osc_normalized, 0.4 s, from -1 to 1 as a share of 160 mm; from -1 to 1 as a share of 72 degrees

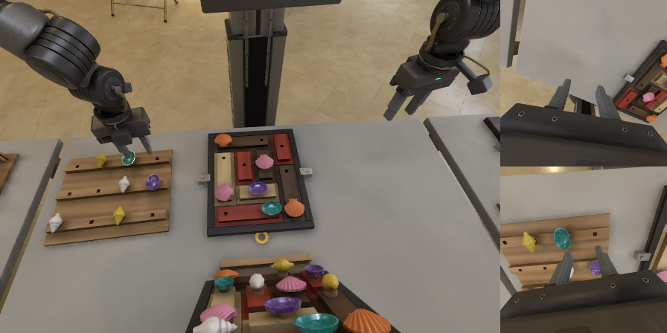R 364 -385 867, 0 0 -100, -11 99 0, 43. L 430 240 981, 0 0 -100, 17 -99 0, 47. Camera 790 -165 1393, -54 9 -84, 15 99 1

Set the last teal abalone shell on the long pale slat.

[-0.100, -0.222, -0.058, 0.003, 0.000, -0.087, 0.21, 0.000, 0.000, 0.000, 0.000, 0.000, 0.000, 0.14]
